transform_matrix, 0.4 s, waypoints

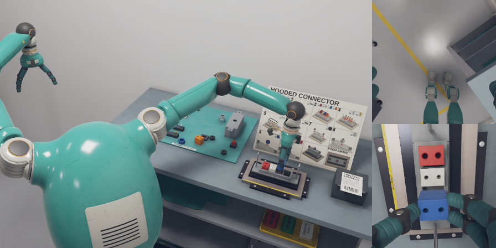R -152 -701 106, 2 0 -100, 63 -77 1, 28, tips 0 -23 144, 12 22 146, -12 22 146. L 552 98 273, 0 0 -100, 0 -100 0, 126, tips 0 75 145, 12 -74 147, -12 -74 147. Base. Camera -999 208 1031, 73 -40 -55, -46 -89 4
right matrix: 0.774 0.632 0.023 -0.152 0.632 -0.775 0.004 -0.701 0.021 0.011 -1.000 0.106; gripper: 0.028; thumb: 0.000 -0.023 0.144; index: 0.012 0.022 0.146; middle: -0.012 0.022 0.146
left matrix: 1.000 -0.001 0.001 0.552 -0.001 -1.000 -0.001 0.098 0.001 0.001 -1.000 0.273; gripper: 0.126; thumb: 0.000 0.075 0.145; index: 0.012 -0.074 0.147; middle: -0.012 -0.074 0.147
base: 0.000 0.000 0.000

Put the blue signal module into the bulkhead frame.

right matrix: 0.774 0.633 0.018 -0.152 0.633 -0.774 0.003 -0.701 0.016 0.009 -1.000 0.090; gripper: 0.013; thumb: 0.000 0.002 0.134; index: 0.012 0.001 0.138; middle: -0.012 0.001 0.138
left matrix: 1.000 -0.001 0.000 0.552 -0.001 -1.000 0.000 0.098 0.000 0.000 -1.000 0.274
base: -0.001 0.000 -0.001
